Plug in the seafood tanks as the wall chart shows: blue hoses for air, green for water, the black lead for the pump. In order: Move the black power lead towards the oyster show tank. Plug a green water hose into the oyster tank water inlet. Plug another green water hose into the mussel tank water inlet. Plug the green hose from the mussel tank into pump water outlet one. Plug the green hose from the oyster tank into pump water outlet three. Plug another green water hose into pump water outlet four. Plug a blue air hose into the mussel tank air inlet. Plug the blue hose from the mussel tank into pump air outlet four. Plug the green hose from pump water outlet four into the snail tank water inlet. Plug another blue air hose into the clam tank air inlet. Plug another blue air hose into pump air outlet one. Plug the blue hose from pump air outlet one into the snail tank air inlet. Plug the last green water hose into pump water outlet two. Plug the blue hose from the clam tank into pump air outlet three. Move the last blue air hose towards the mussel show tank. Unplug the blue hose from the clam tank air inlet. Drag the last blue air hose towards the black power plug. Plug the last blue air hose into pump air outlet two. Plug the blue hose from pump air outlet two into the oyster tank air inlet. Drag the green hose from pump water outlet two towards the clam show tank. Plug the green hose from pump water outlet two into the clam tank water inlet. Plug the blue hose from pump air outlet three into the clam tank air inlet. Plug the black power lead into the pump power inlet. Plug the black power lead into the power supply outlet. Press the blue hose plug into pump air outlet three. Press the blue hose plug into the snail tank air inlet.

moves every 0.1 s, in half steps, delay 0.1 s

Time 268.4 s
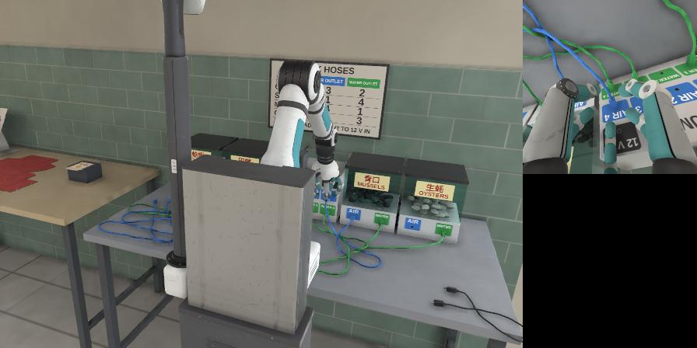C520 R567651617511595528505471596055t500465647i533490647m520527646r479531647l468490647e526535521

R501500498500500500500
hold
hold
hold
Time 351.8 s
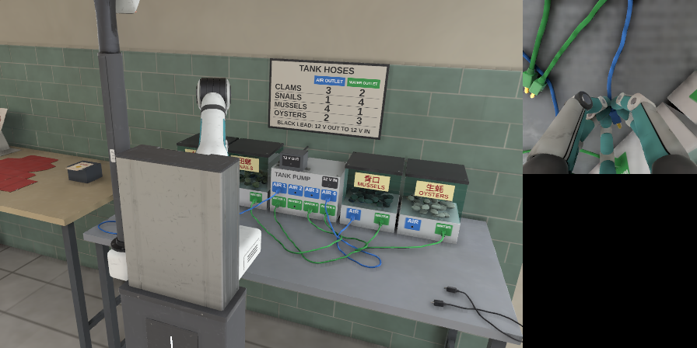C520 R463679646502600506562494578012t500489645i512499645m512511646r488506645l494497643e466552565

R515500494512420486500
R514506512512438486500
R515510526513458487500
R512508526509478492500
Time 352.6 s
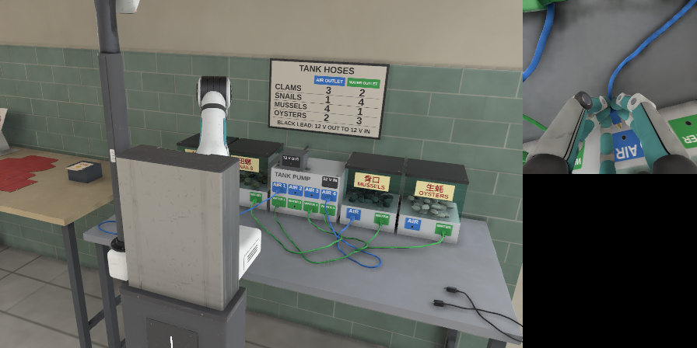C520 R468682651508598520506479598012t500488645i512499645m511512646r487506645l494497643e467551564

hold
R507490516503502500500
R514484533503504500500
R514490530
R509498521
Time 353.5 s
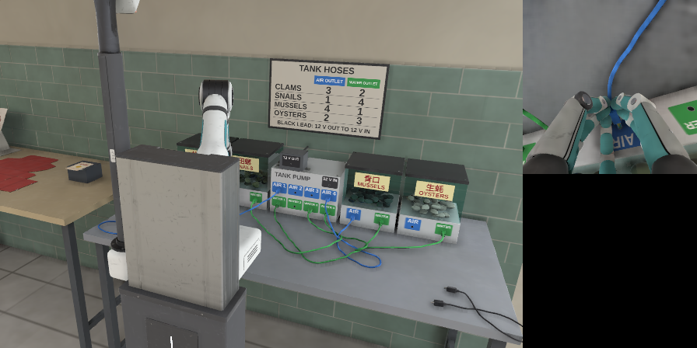C520 R471681659508597521507478597012t500488645i512499645m511512646r487506645l494497643e468554567

R503480500511500496500
R502480501515500494500
R502484504515500494500
R502488507514500496500
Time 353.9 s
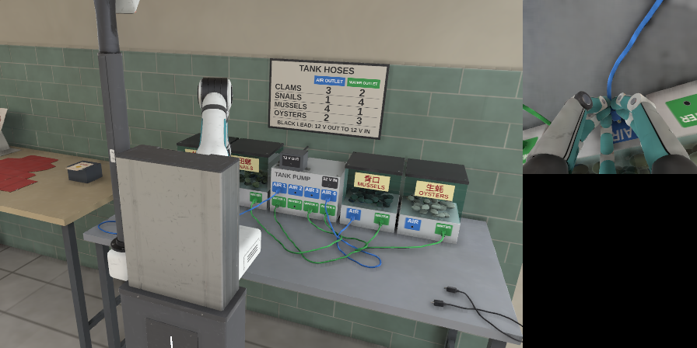C520 R471678659511596527507472596012t500488645i512499645m512511646r488506645l494497643e467551565

R502490507511500499500
hold
hold
hold
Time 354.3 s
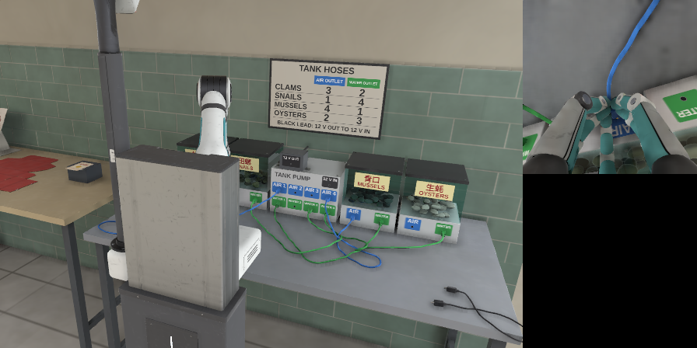C520 R471678660513594533506467594012t500488645i511499645m512511646r488506645l494497642e467550564

hold
R503490503512500495500
R503488503521500491500
R503488505518500494500
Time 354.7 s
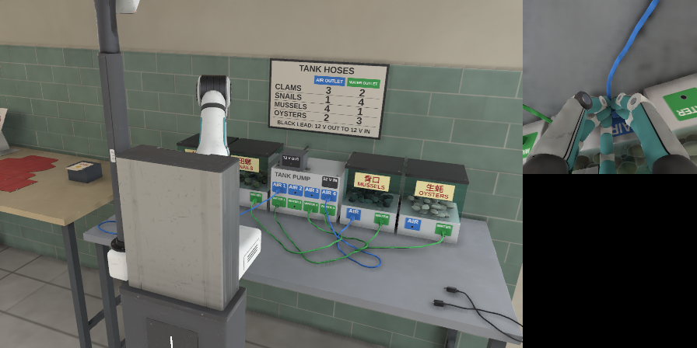C520 R471678660514593535506464593012t500488645i512499645m512511646r488506645l495497642e467550563

R504494508510500498500t500510494i481503489m486486488r515490490l510506493
R506494515506500500500t500509494i484503490m488488489r514492491l508505494
R509494521t500510494i483503489m487487489r514491490
R511494525t500509495i485503491m489490491r513494492l506505495
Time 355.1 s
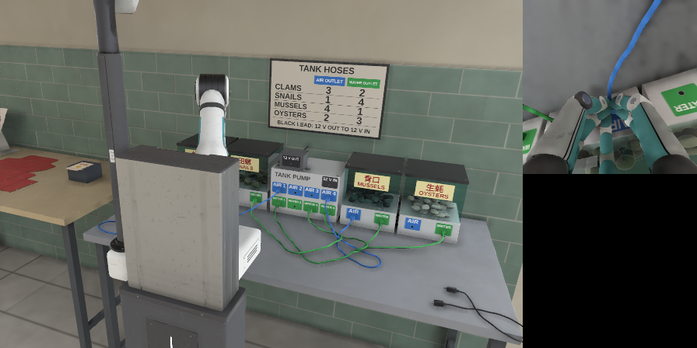C520 R472677661517589542504457590010t500488645i511498645m511510645r488505644l497496642e466549562

R509496526t500506497i489502494m492494495r510498496l502504498
Rt500505498i492502496m493496496r509500497l500504499
R509496518t500504499i493501497m495498498r508502499l498503501
Rt500505498r508502498
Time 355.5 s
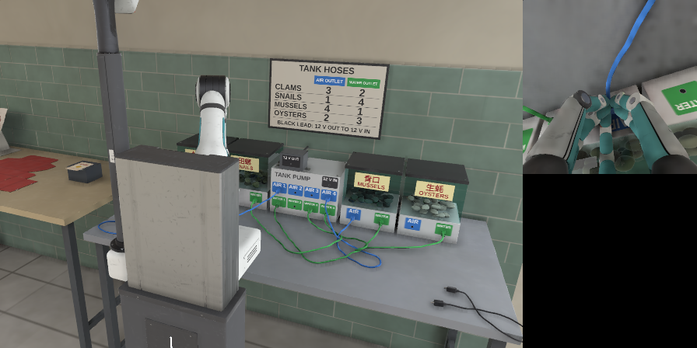C520 R472677663516589542505457590011t500486646i512496646m510509645r488504644l496494642e467550563

hold
R507494514r505499498l499503500
R503496505t500501498i498501497m498502499r502503499l493501501
R501496498t500491499i510497499m504511501r495512501l482497503
R501496493t500484500i519494500m510517502r490519502l474495504
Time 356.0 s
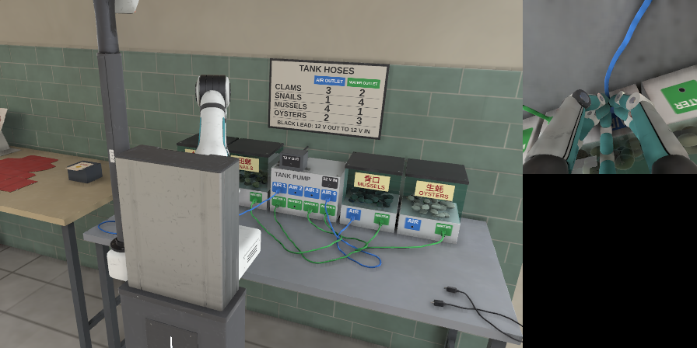C520 R472677663516589542505456590014t500483647i512496645m510511645r489507644l495493642e467550563

R498498490t500484500i519494502m510515502r490519503l473495505
R497494487t500489500r490520503l484498502
R496490483t500496500r491520503l493500501
R496484483497500500500r493519503
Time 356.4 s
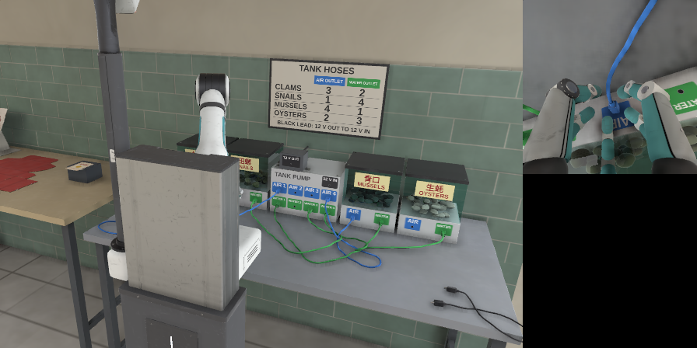C520 R472676661517589543505456590044t500467646i530490647m519526647r483517644l470489646e466548562

R496480483490500502500r495516502
R493470484484500507500i501500500r498510502
R490458481479500509500
R486460483479500509500r500501501
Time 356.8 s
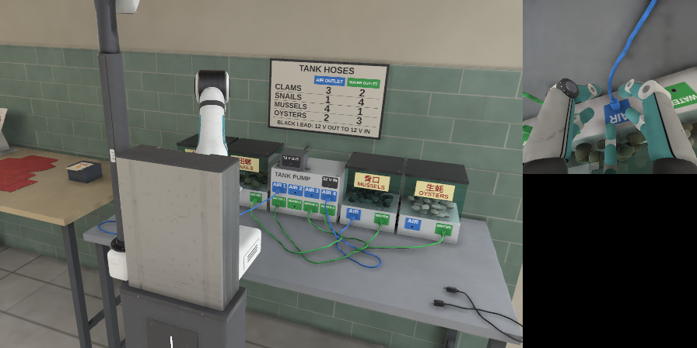C520 R470671657514592536506463593058t500466647i532490647m520527647r476536647l467490647e466546559

R486468488484500507500r503493500
R492480494489498504500r503491499
Rr503492499
hold
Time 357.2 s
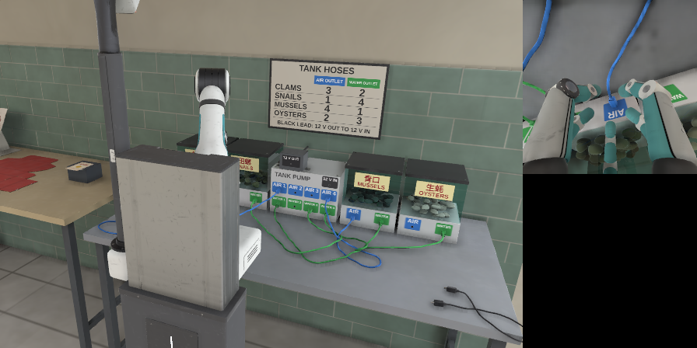C520 R467666655510596526507473596054t500466647i532490647m520527647r479531647l467490647e467544557

hold
hold
hold
R500500487502512504500
R498504477501528508500
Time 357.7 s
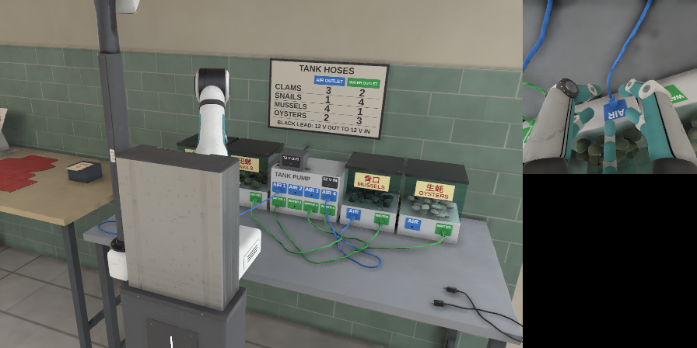C520 R467666655510596526508473596052t500466647i532490647m520527647r480528647l467490647e467544557

R494508461498546514500
R491510448495564519500
R489512441492576522500
R487514437490580521500
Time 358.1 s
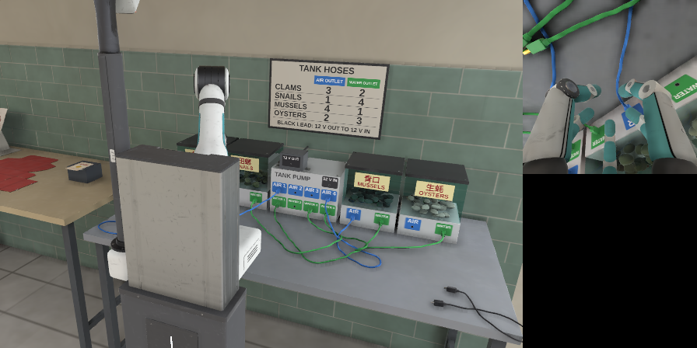C520 R466668646508598520548478585052t500466647i532490647m520527647r480528647l467490647e466542554

R487516434489582519500
R489514436487584518500
R490514434486584514500
R489516436488584511500
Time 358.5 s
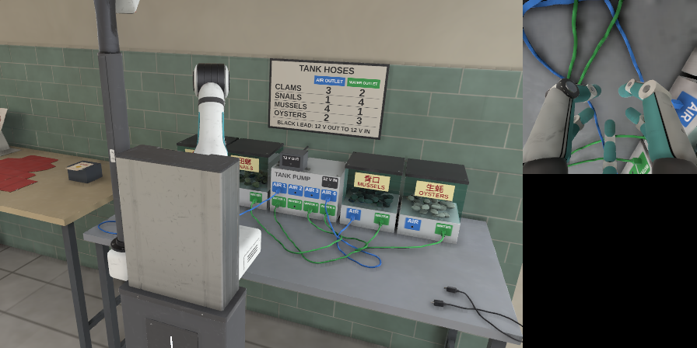C520 R463672632503600508591494541052t500466647i532490647m520527647r480528647l467490647e466540552

R489516439491580508500
R489514444492572506500
R492512457495556503500
R496508471499536502500
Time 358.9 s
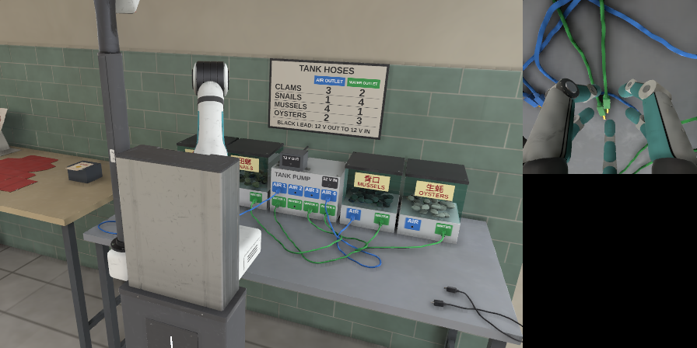C520 R460676619500600501599500485052t500466647i532490647m520527647r480528647l467490647e466539549

R499502486500518500500
hold
hold
R510502488500502500500i499500500r501499500l501500500
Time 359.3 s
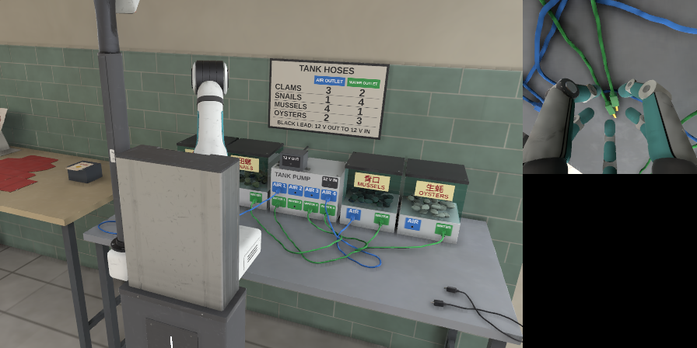C520 R459677617500600500596500473052t500466647i532490647m520527647r480528647l467490647e466538548

R519506477500506500500t500501500
R531510463500510500500
R539514454500514500500
R540518450500516500500
